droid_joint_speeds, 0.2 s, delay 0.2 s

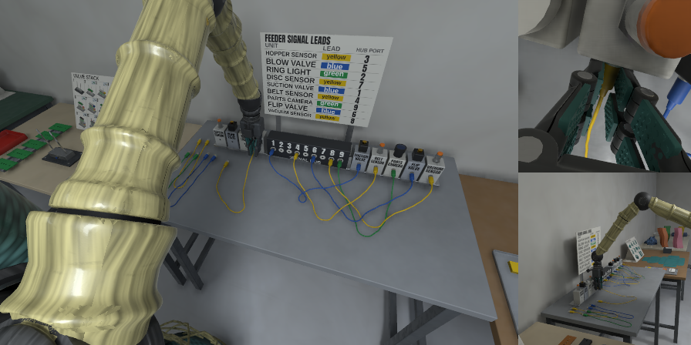R joints 119 -11 5 83 2 -37 10, 836 -56 64, -1 0 -100, 2 -100 -1, 13. Torso joints 754. Base. Camera 114 -407 722, 64 30 -70, 37 -93 -7

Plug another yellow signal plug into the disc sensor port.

[0.02, 0.00, 0.01, 0.05, 0.00, 0.03, 0.00, 1.00, 0.000, 0.000, 0.000, 0.00]
